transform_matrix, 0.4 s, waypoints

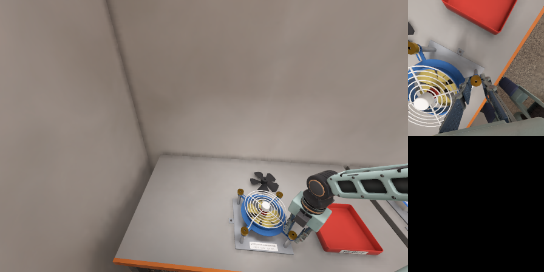R 333 -155 919, 0 0 -100, -72 -70 0, 27. Base. Camera 7 144 1574, 81 9 -59, 11 -99 0
matrix: 0.696 -0.718 -0.002 0.333 -0.718 -0.696 -0.004 -0.155 0.002 0.005 -1.000 0.919; gripper: 0.027
base: 0.000 0.000 0.000

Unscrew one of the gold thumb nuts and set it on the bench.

matrix: 0.930 -0.368 -0.003 0.333 -0.368 -0.930 -0.003 -0.155 -0.001 0.003 -1.000 0.919; gripper: 0.019
